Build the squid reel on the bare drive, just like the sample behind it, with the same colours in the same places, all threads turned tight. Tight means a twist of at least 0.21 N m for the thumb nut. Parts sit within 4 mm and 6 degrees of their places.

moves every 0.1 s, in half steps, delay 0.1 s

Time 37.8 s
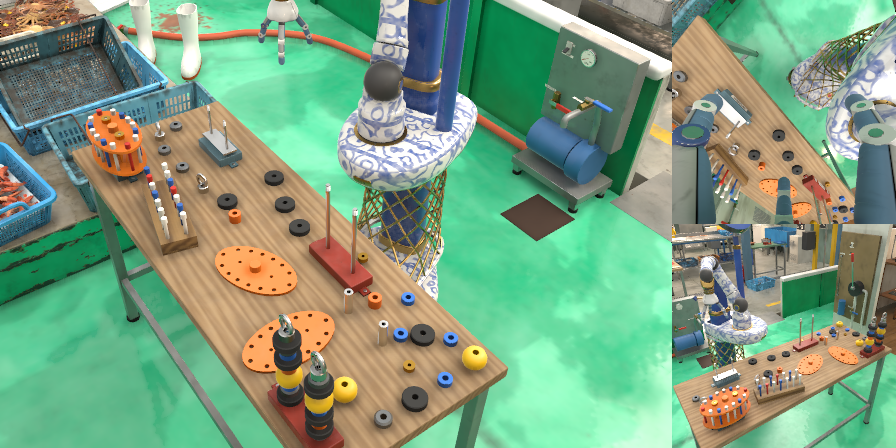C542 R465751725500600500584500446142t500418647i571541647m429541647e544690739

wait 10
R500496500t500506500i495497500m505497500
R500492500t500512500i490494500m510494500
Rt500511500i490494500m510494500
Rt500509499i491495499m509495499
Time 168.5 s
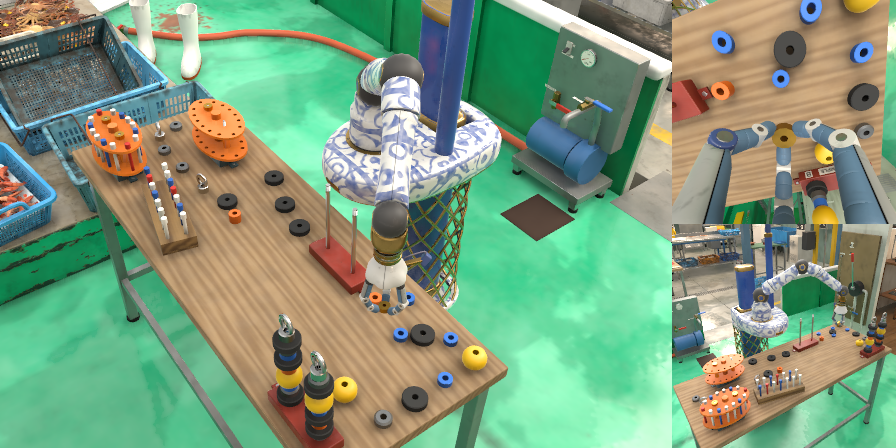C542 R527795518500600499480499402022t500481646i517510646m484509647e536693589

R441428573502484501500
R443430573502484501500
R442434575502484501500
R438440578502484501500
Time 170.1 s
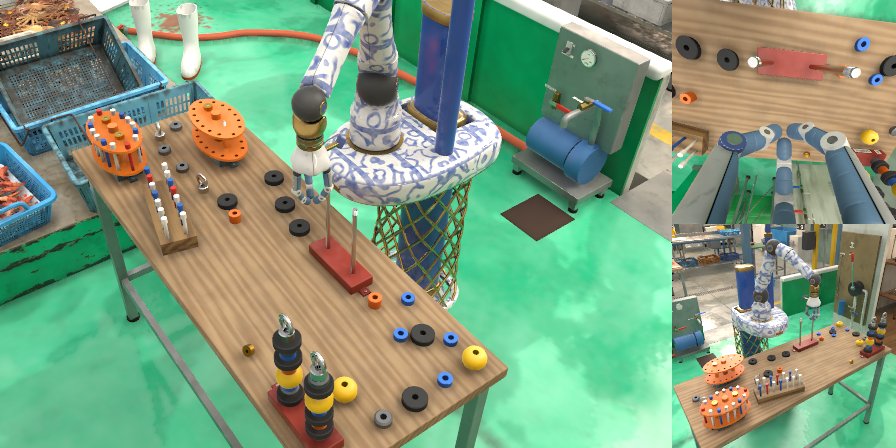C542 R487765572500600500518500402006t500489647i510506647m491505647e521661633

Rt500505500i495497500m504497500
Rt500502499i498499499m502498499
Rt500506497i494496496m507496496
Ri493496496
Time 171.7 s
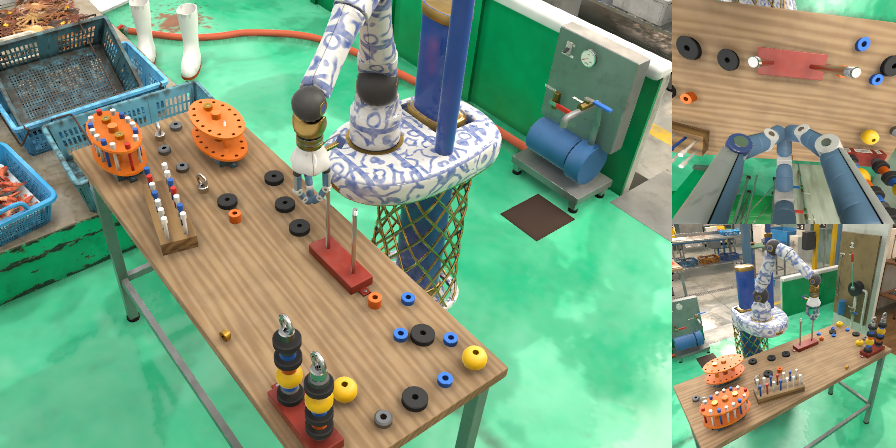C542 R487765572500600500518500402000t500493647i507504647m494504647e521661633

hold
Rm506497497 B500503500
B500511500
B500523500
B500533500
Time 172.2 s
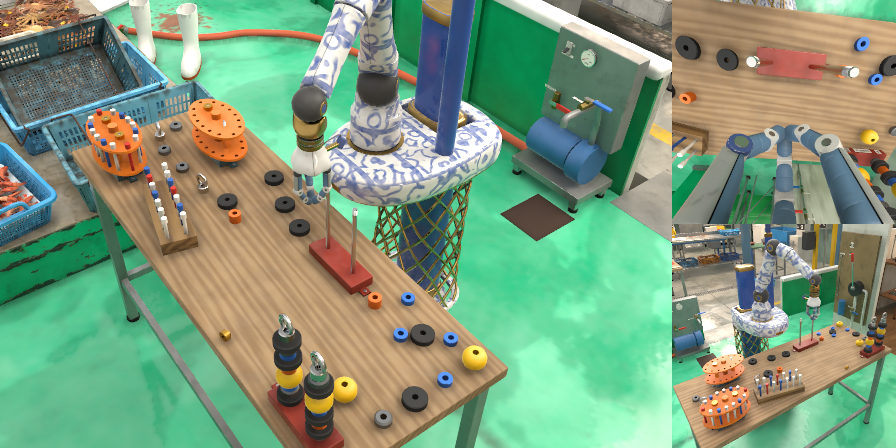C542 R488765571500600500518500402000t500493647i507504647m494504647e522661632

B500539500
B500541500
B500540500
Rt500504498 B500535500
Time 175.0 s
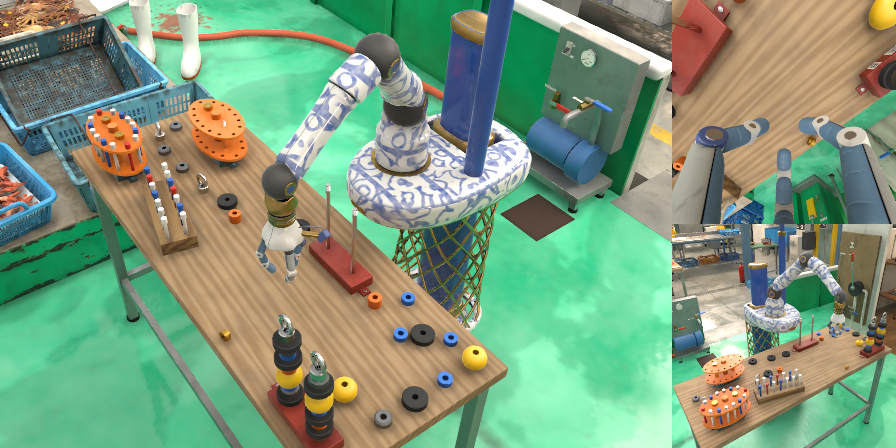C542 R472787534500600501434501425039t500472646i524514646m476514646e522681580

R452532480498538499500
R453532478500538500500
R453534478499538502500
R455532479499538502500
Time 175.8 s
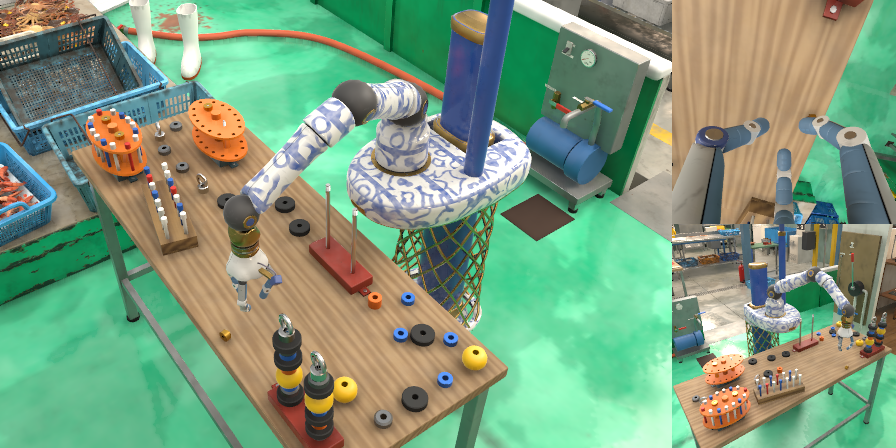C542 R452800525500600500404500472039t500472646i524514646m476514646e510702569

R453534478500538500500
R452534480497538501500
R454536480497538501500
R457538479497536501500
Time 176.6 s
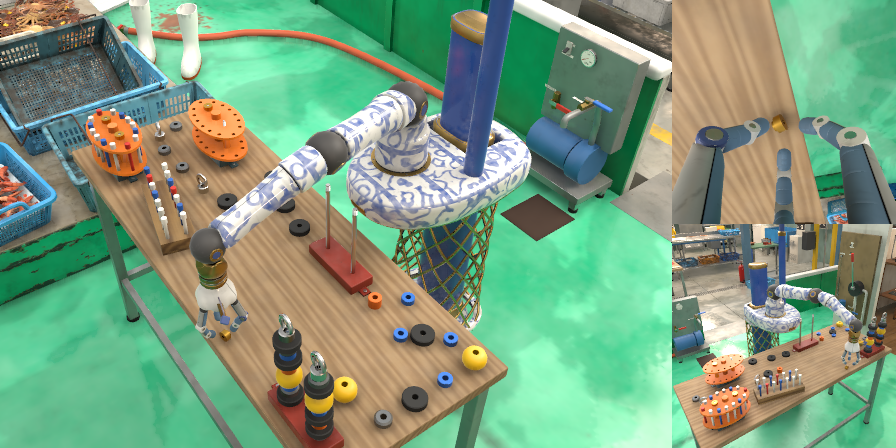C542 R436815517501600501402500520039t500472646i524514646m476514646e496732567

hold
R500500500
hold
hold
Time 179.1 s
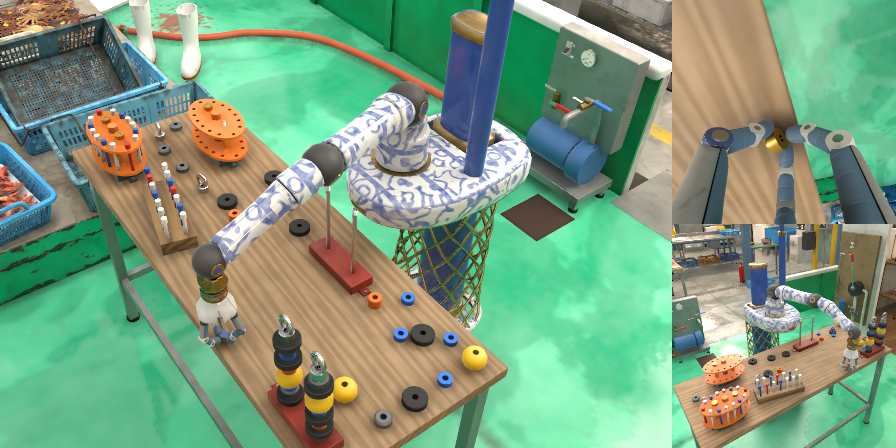C542 R435826518500600501402500521020t500478646i510506642m483513645e494739567

R500484500
R500470500498498499500m506490496
R503462503493494501500
R506464507486490503500
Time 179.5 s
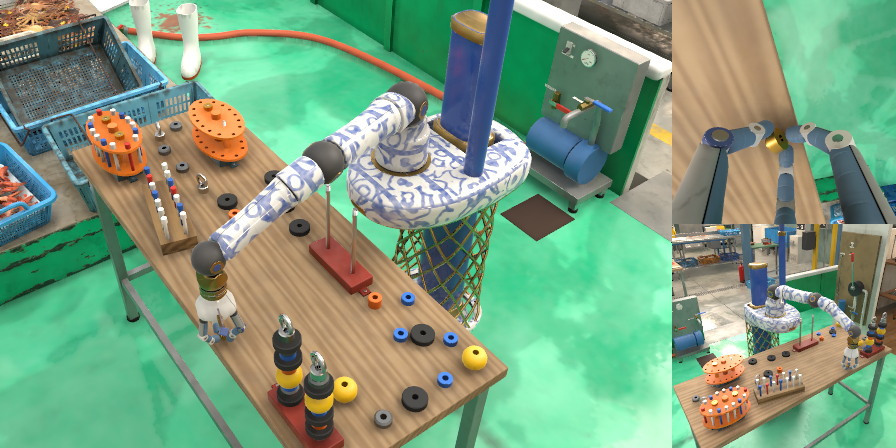C542 R435823518500600500402500521020t500478646i509506642m484513646e495737567

R512476514479484504500m505489496
R514488517473478506500
R516496520473476508500
R516498520473476508500
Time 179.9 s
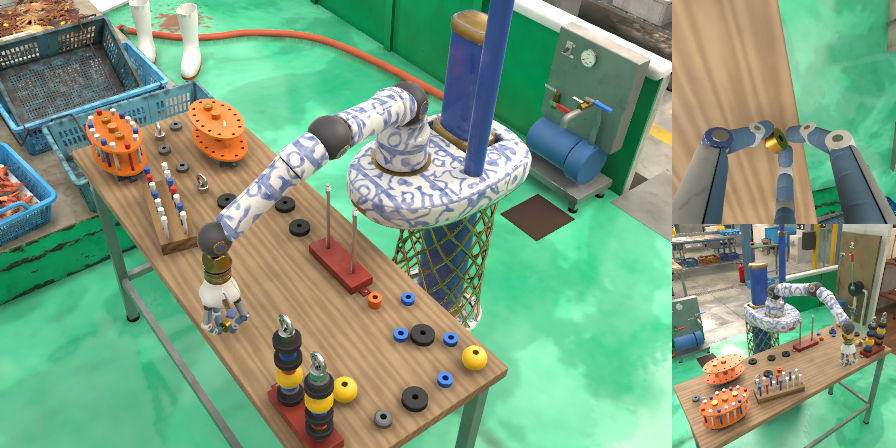C542 R437818519498599486400499509020t500478646i509506642m483512646e498719568

R516500518472476505500
R516500518472476505500
R516498520472476505500
R516500520472476505500e447478573
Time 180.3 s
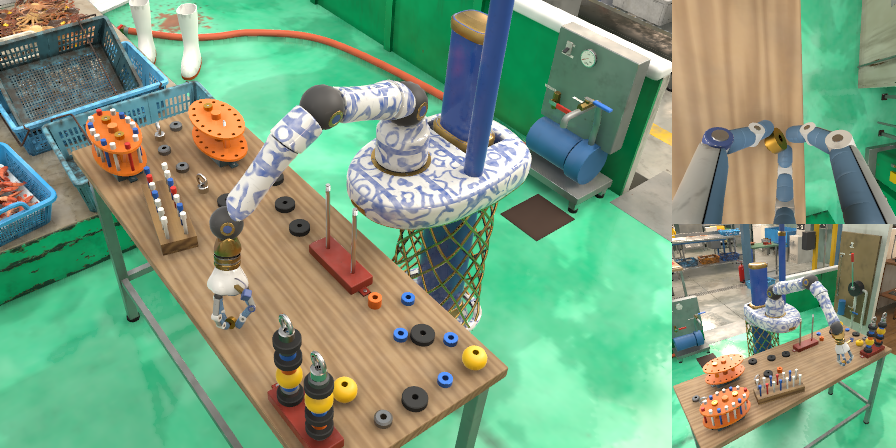C542 R441818522497594465400494492020t500478646i509506642m482512646e493707578

R516500518472474505500
R516500518472474505500
R514500517470474505500
R514500517470476505500
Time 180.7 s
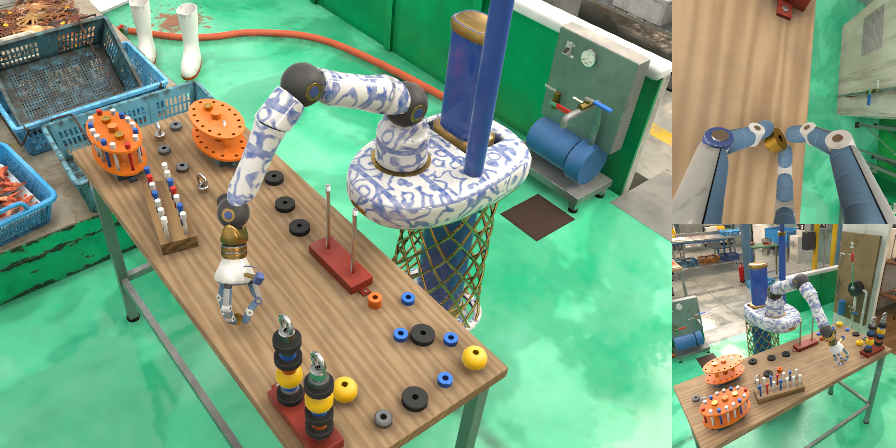C542 R445818525501585447404486477020t500478646i509506642m482512646e482704595

R514500517470476505500
R515502515470474505500
R515502515470474505500
R515500515469474506500
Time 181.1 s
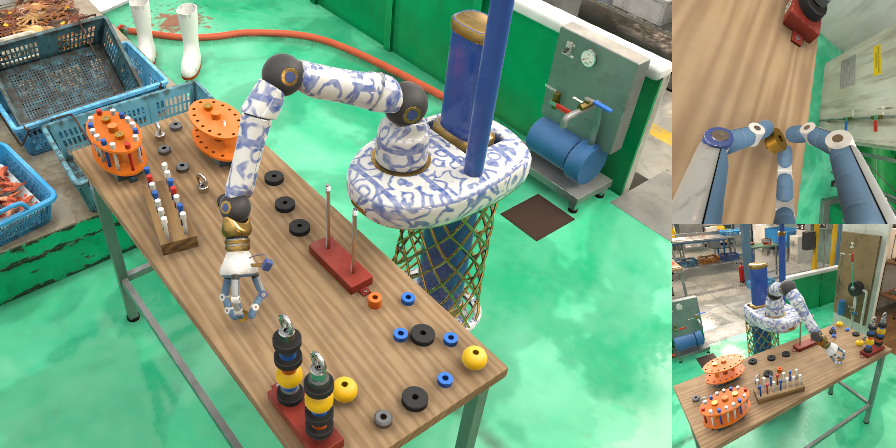C542 R448818528509572431410476464020t500478646i509506642m482512646e470710614

R515500515469474506500
R515502515469476506500
R514512513472478505500
R512520512476480505500
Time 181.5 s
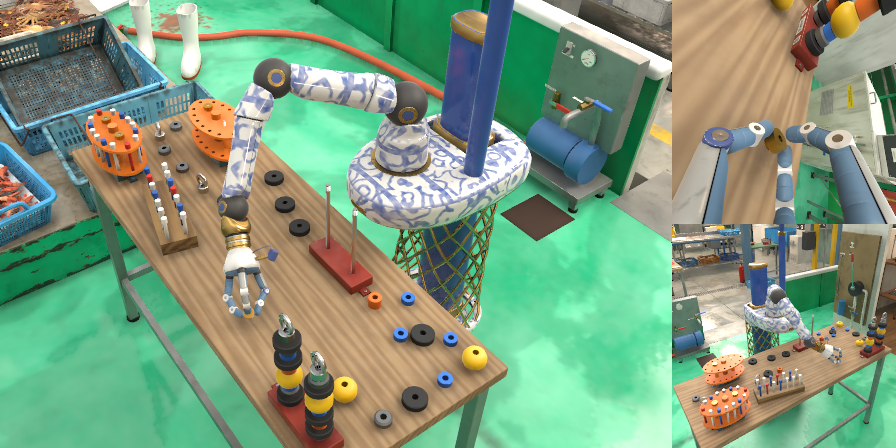C542 R451817530519556420419463455020t500478646i509506642m482512646e464721627

R508526508484486502500
R505526504
R502518501m505489496
hold
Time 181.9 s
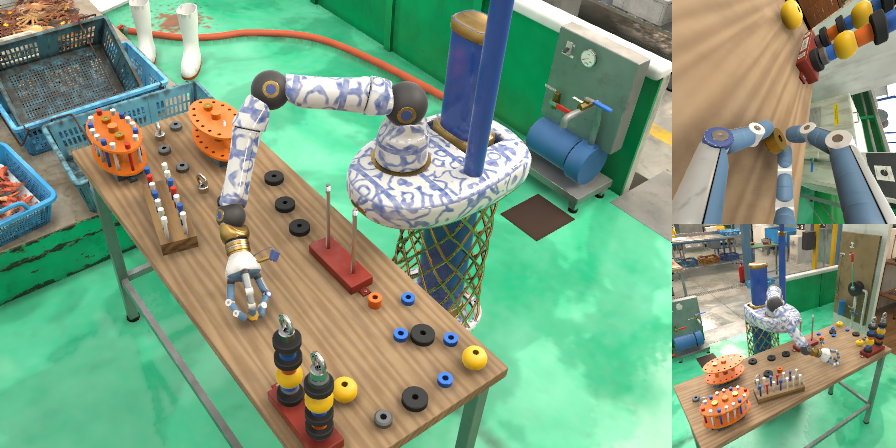C542 R453822532526547416424456452020t500478646i509506642m482512646e462731631

hold
hold
hold
R500502500m508491496
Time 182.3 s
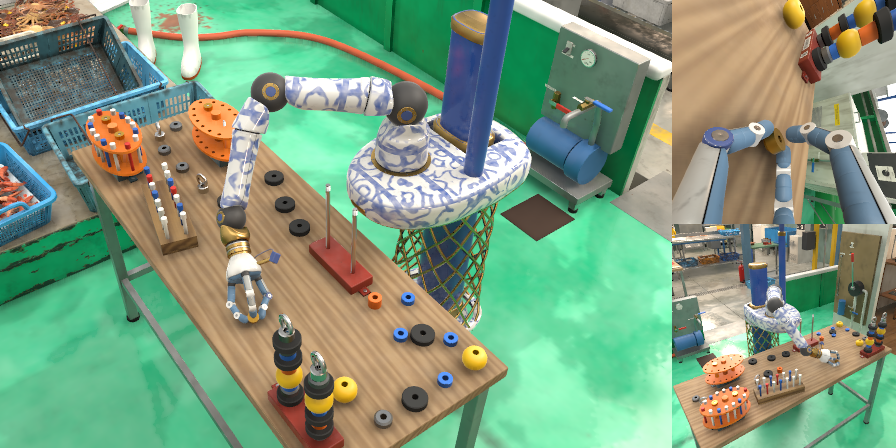C542 R453823532526547416424456452021t500478646i509506642m480511646e462732630

R500506500
R500508500
R502506501
R502504501
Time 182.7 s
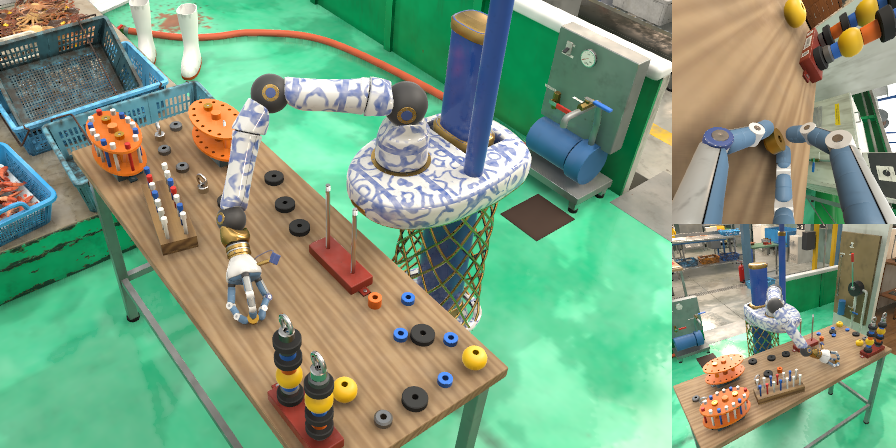C542 R453824532526547416424456452021t500478646i509506642m480511646e462733630

R500504500
R500506500
R500498500
hold
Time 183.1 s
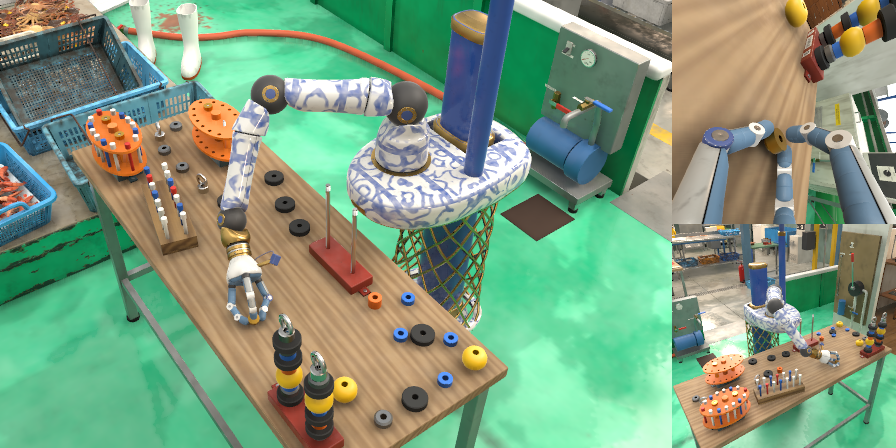C542 R453825532526547416424456452020t500478646i509506642m482512646e461733630

hold
hold
R500500500
hold
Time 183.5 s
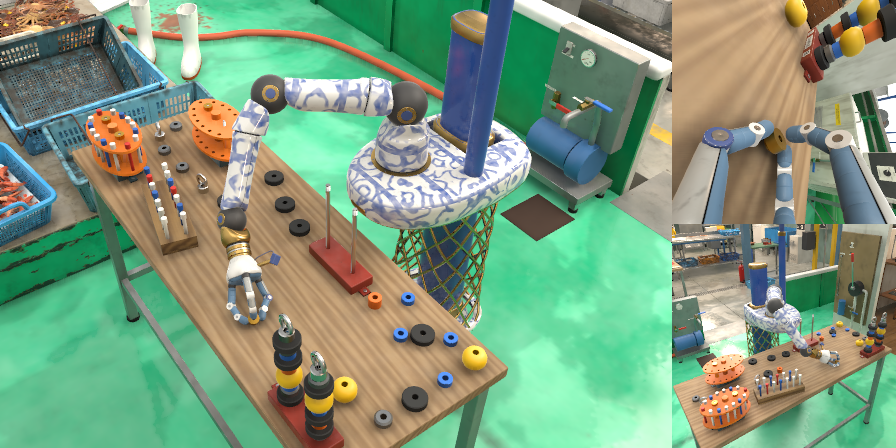C542 R453824532526547416424456452020t500478646i509506642m482511646e461733630

Rt500506498m505493497
Rt500502499m501498499
Rt500499500i501500500m499500500
Rt500498500i502501500m499500500
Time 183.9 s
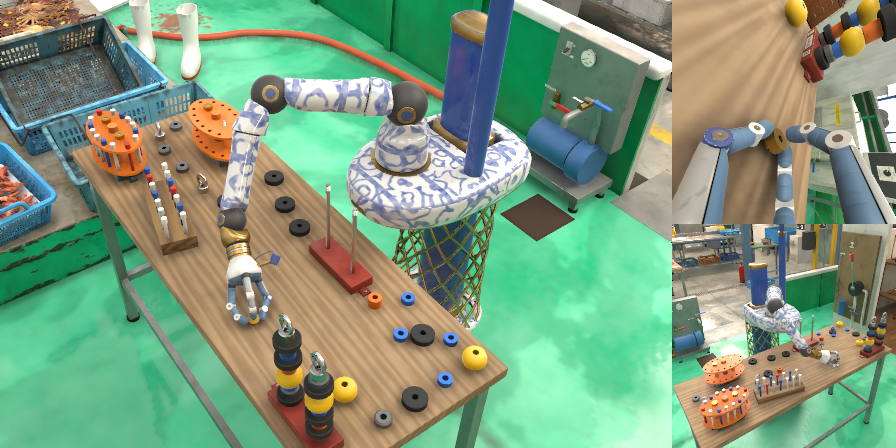C542 R453824532526547416424456452021t500478646i509506642m481512646e461733630

Rt500498500m498500500
Rt500498500i503502501m498501500
Rt500498500m498501500
Ri503502501m498501500
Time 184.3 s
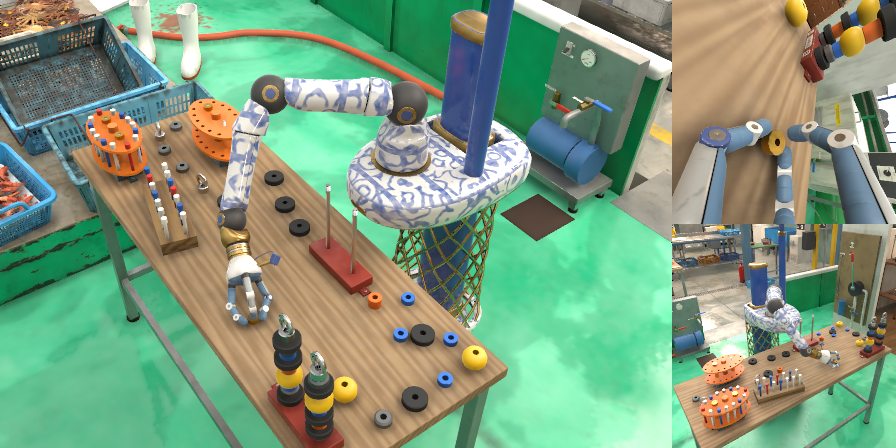C542 R453824532526547416424456452026t500475646i512507642m479513646e461733630

Rt500497500i508505502m497501500
R500498500i509505503
R500494500i509505503
R500482500m499500500
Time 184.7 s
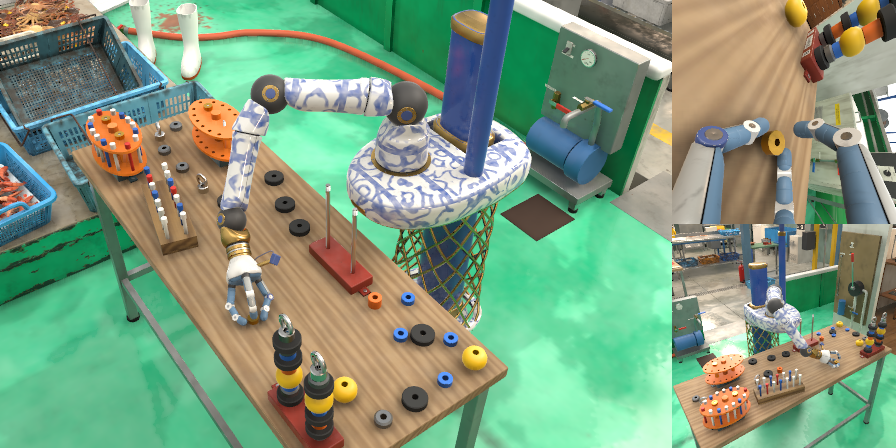C542 R453824532526547416424456452036t500472646i519511645m477514646e461733630

R500470500502500501500
R500464500507498503500i502501501
R500466500515496506500
R501476498524496510500
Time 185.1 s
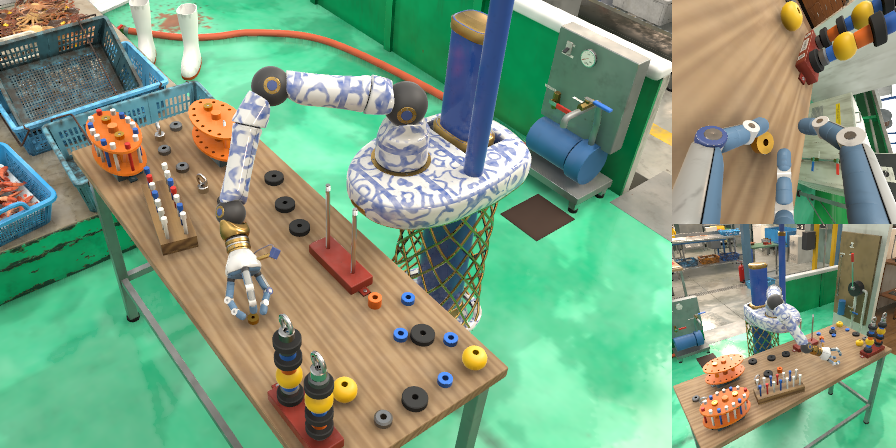C542 R453818532526550417425457450039t500472646i524514646m476514646e462727630

R501486498531494513500
R501492498535494515500
R501494498535494515500
R501494498536494513500
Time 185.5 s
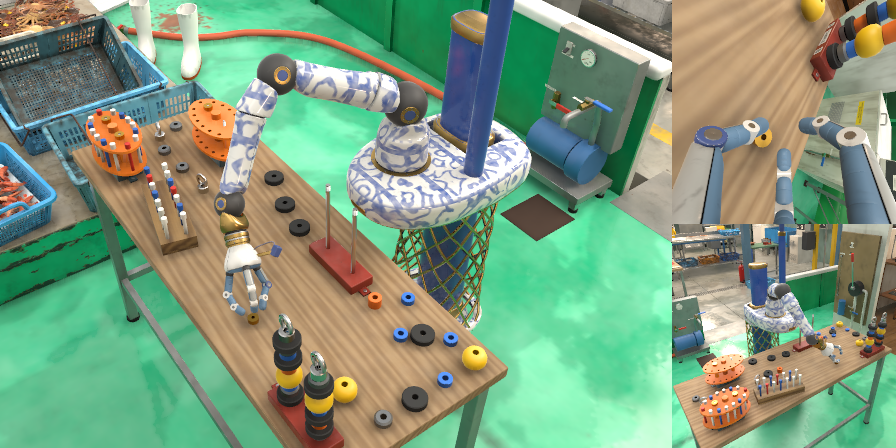C542 R453816532523569432431462438040t500472646i524514647m476514646e468713619

R501494498536494513500
R502494496537494516500
R502494496537494516500
R502494496535494515500
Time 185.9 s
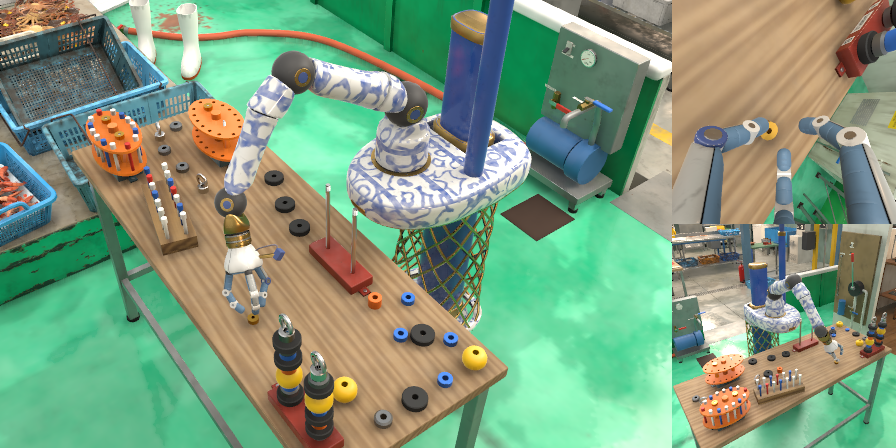C542 R453816532518586452437472427040t500472646i524514647m476514646e478702603

R501496498535494515500
R501496498537496516500
R503496497537496516500
R503498497538494514500
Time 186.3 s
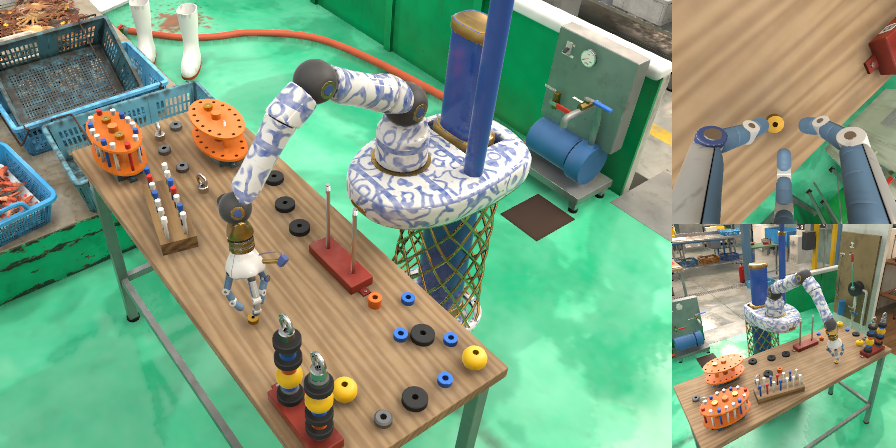C542 R453815533509596475442485420040t500472646i524514647m476514646e490699587

R502500496536494513500
R502508496528496512500
R503512499520496509500
R501510503511498505500
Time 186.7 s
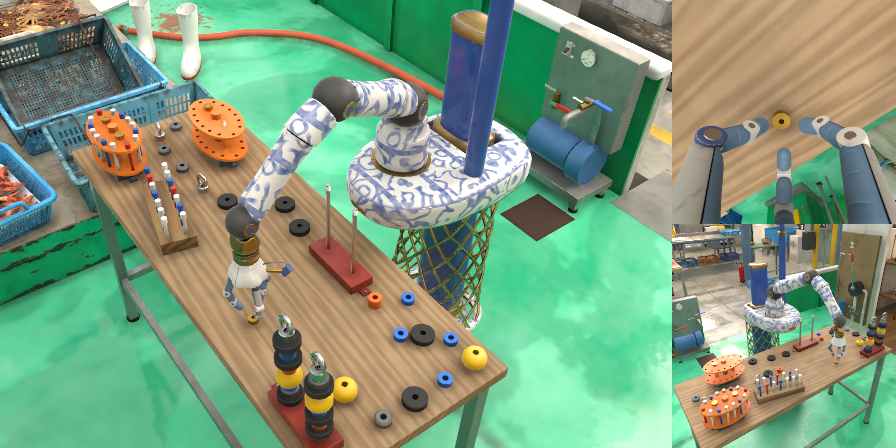C542 R453816533501600497445498416040t500472646i524514647m476514646e501702575

hold
hold
hold
hold
R500512500
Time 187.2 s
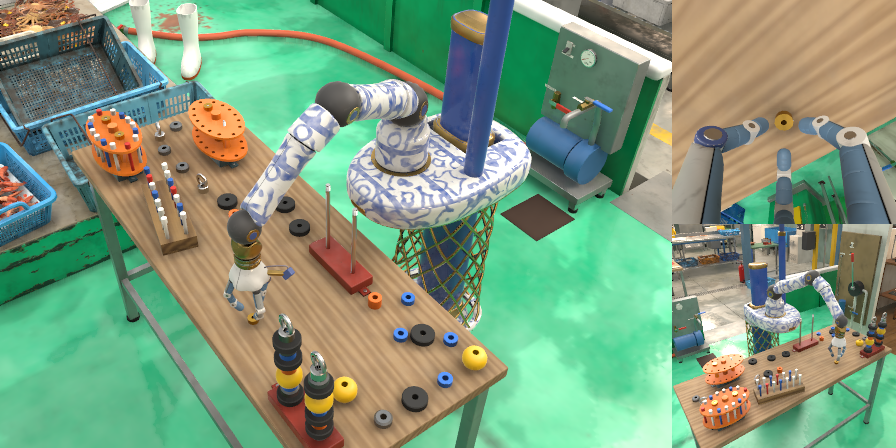C542 R453816533500600500446500416040t500472646i524514647m476514646e502703573

R502524501t500501500i498499500m502499500
R502534501i498498499m502499499
R499534502t500504499i493496498m507496498
R499532502t500500501i500499500m500500501
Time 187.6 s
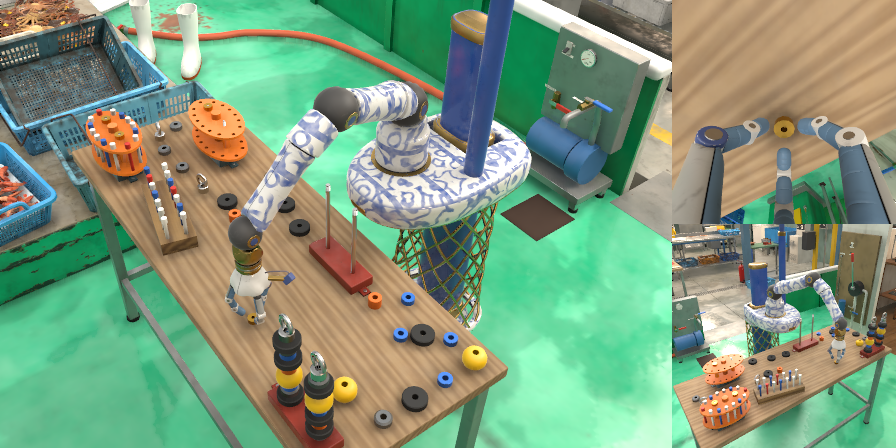C542 R453822533500600500446500416037t500473646i522513646m477513646e501706572

R499526502t500503499i496498499m504498499
R500516500t500500501i502501501m498501501
hold
Rt500500501
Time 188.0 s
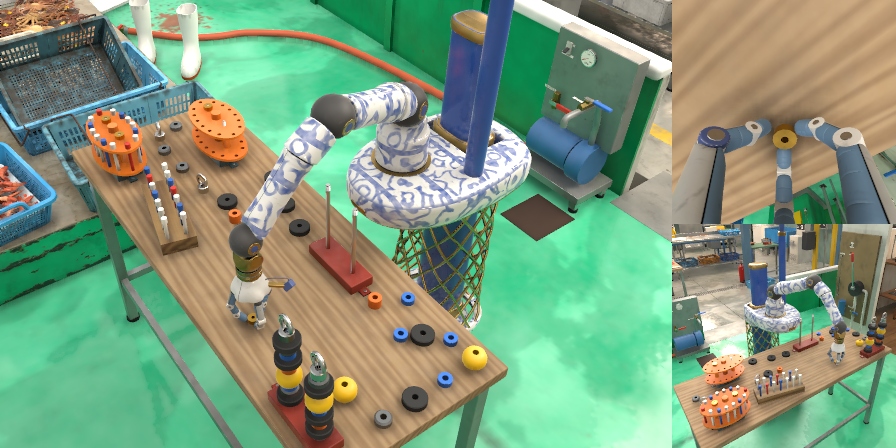C542 R453826533500600500446500416032t500475646i520511646m480512646e500710571

Rt500502500i499499500m501499500
Rt500505500i496498500m504498500
Rt500505500
Rt500505500i496498500m504498500
Rt500505500i496498500m504498500
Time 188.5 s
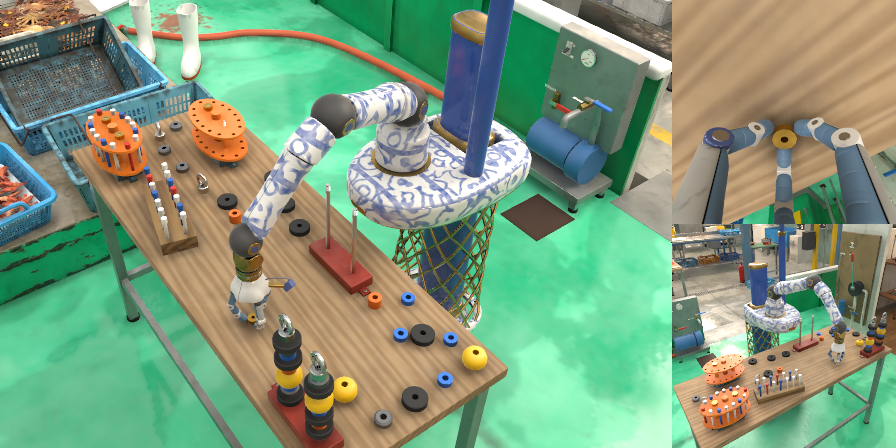C542 R453826533500600500446500416027t500478647i519511646m481511646e500710571

Rt500505500i500501500m499500500
Rt500503498i496498498m504498498
Rt500506496i491495495m510494495
Rt500509495i486491492m515491492
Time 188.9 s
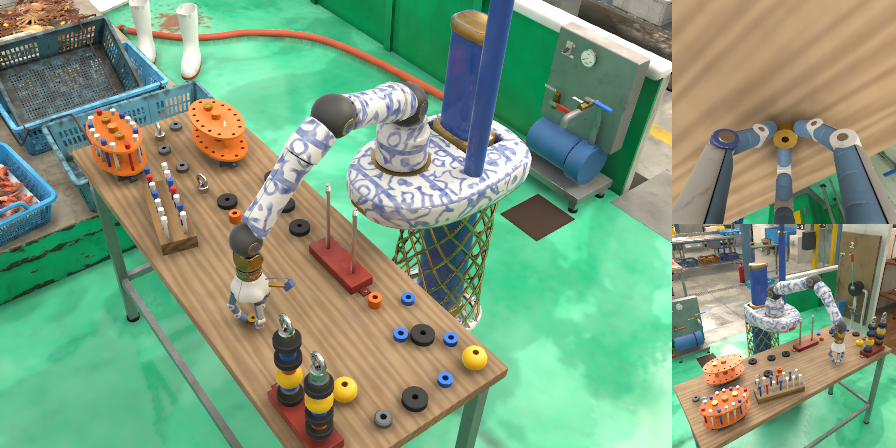C542 R453826533500600500446500416024t500482647i518511646m482511647e500710571

Ri486492493
hold
Rm513493494
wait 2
R500484500
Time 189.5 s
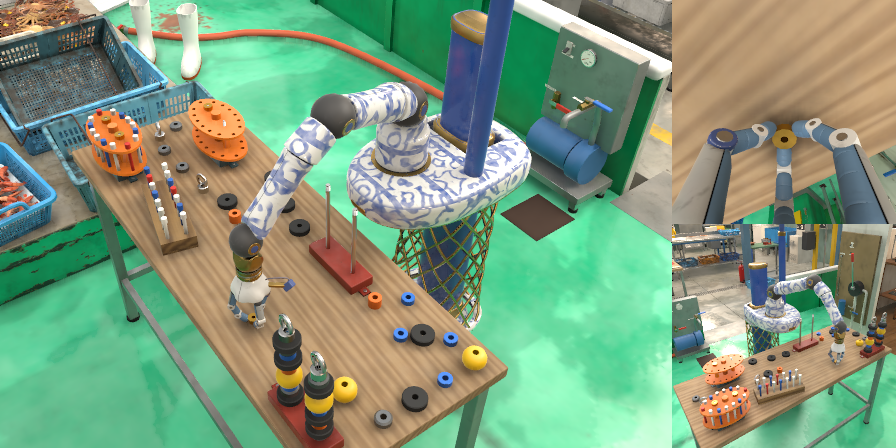C542 R453826533500600500446500416022t500482646i517509646m483510646e500710571

R500466500
R500442500
R502428501
R500418500
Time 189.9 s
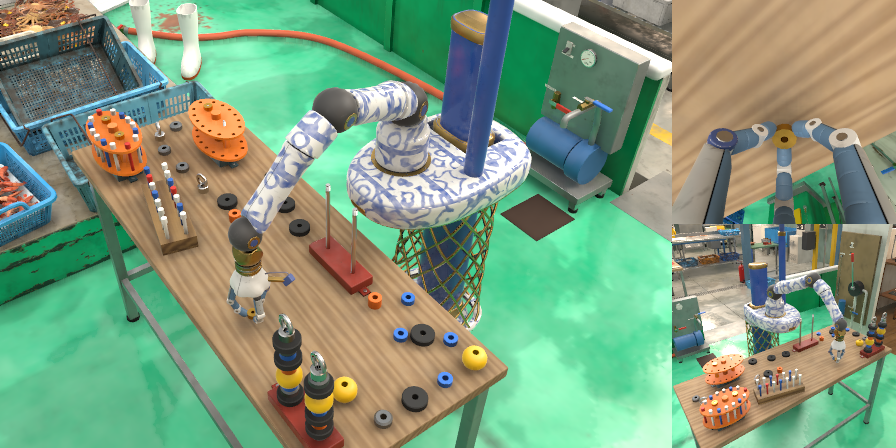C542 R453820533500600500446500416022t500482646i517509646m483510646e501705572

R500418500
R500434500
R500456500
R500478500
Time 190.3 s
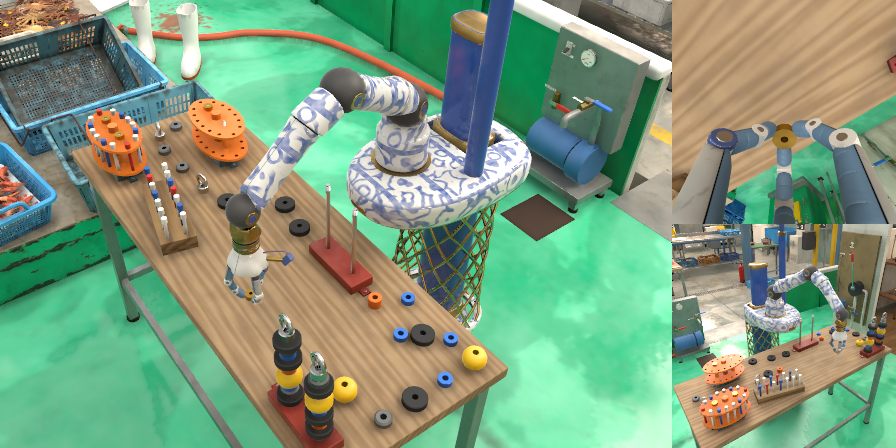C542 R453804533500600500446500416022t500482646i517509646m483510646e505696576

hold
R500498500
hold
B500499500
Ri487494494 B500493500
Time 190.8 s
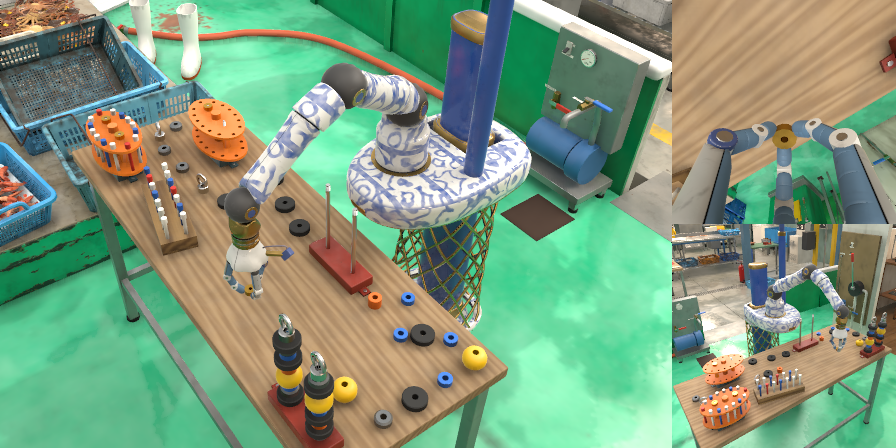C542 R453801533500600500446500416022t500482646i517509646m483510646e505695577

B500481500
B500467501
B500456501
B499449501
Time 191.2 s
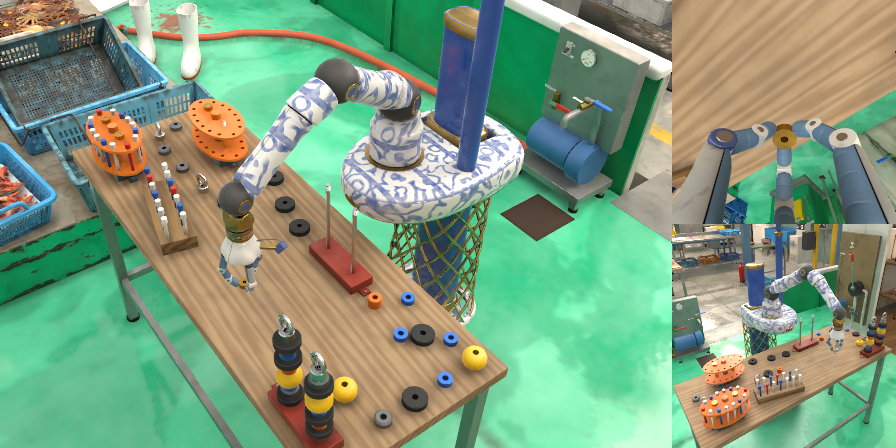C542 R448801541500600501446500416022t500482646i517509646m483510646e501695582

B499447500
B499448500
B500454501
B500464501
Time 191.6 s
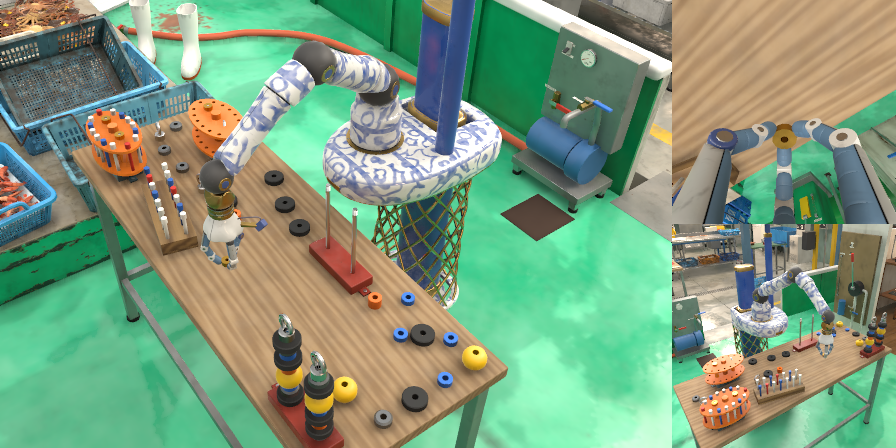C542 R436801559500600500446500416022t500482646i517509646m483510646e489695600

B500477500
hold
hold
hold
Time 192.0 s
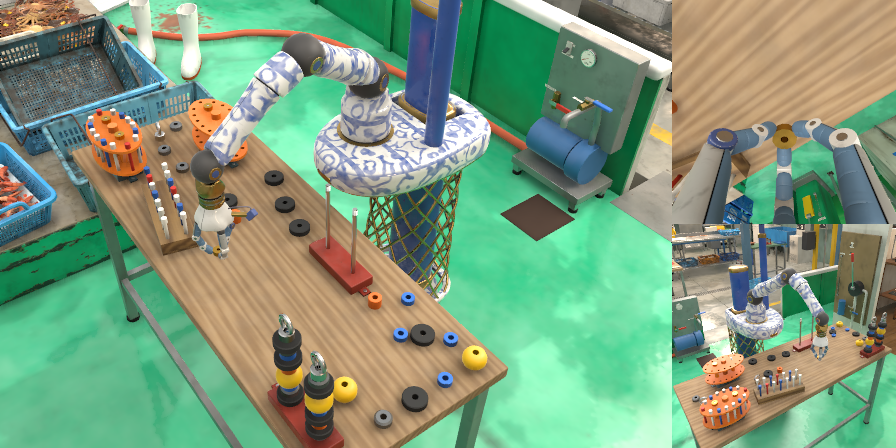C542 R431801566500600500446500416022t500482646i517509646m483510646e483695609

hold
hold
Ri486495494
hold
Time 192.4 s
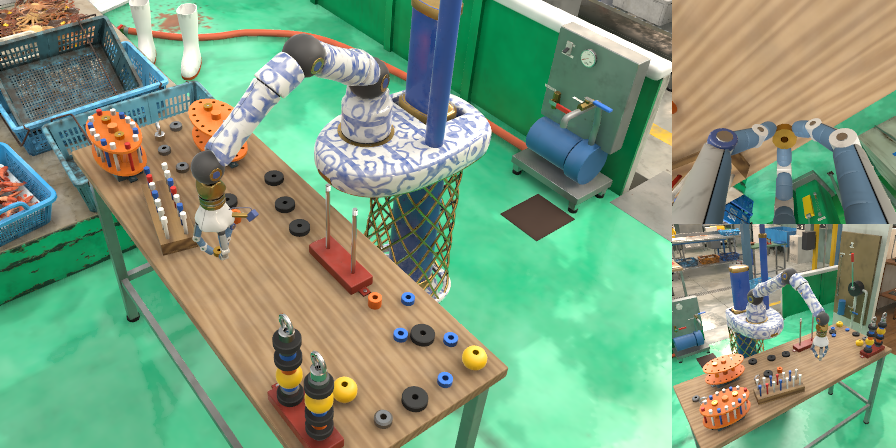C542 R431801565500600500446500416022t500482646i517509646m483510646e483695609

hold
R498496519500494500500
R496492540500486500500
R495488567500476500500
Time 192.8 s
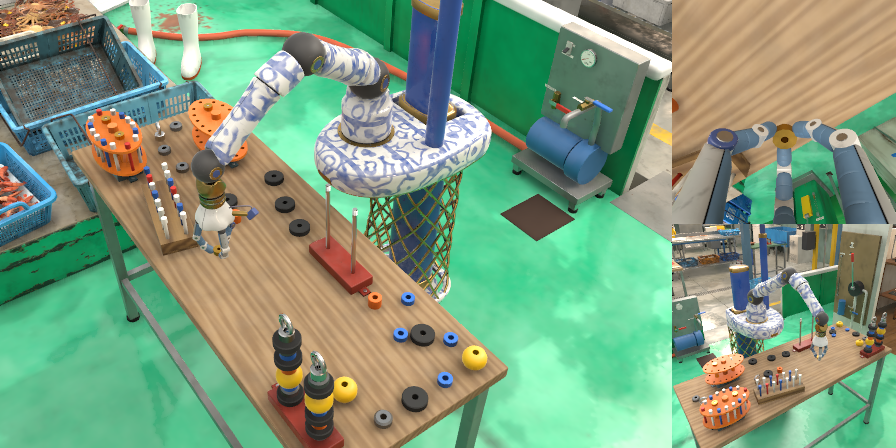C542 R431801568500600500448500414022t500482646i517510646m483510646e483694609

R492486586500468500500
R490484598500464500500
R490482605501462498500
R491480607503462499500
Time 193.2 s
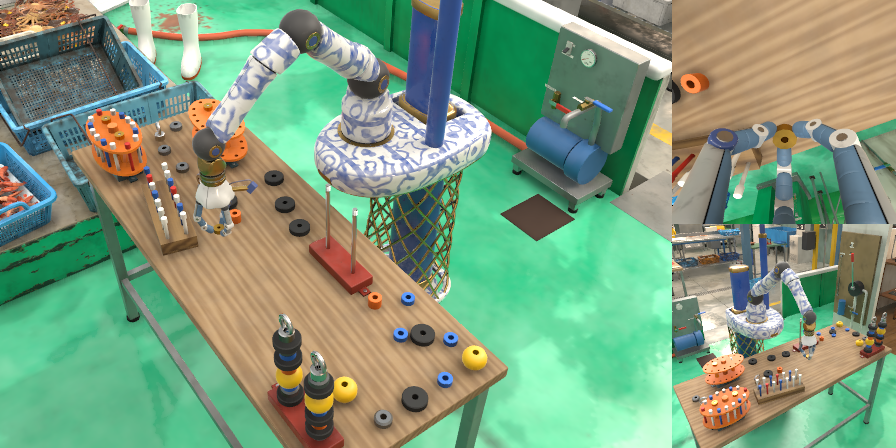C542 R429798585500600500469500405022t500482646i517510646m483510646e481686619

R491482607502462501500
R492482605500462500500
R490482605501462498500
R490482605503462499500
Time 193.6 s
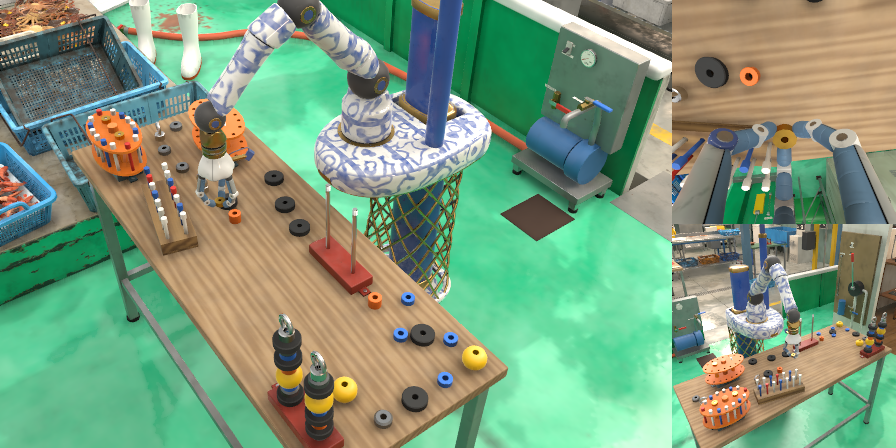C542 R428794608500600499497499400022t500482646i517510646m483510646e480677633

R490484605503462499500
R490482605502462501500
R490482605500462500500
R490482605500462500500
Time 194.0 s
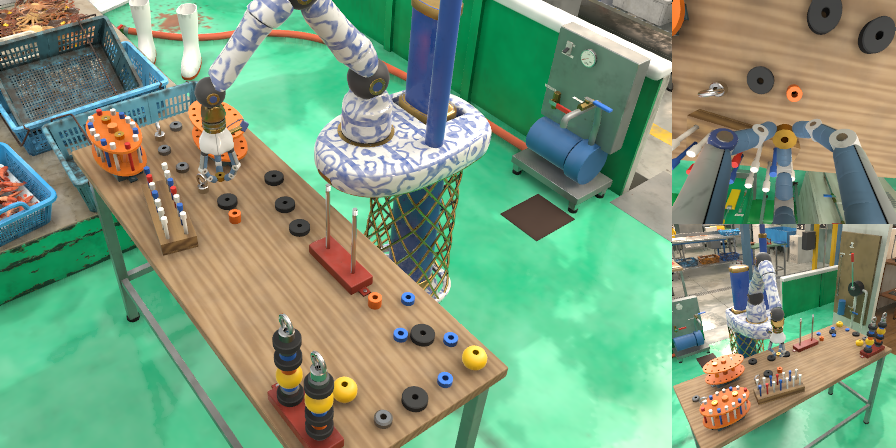C542 R426791629500600500524500403022t500482646i517510646m483510646e480672646

R490484605503462499500e506488546
R492484605503460499500e508490543
R492482605500460500500
R491482607500462500500
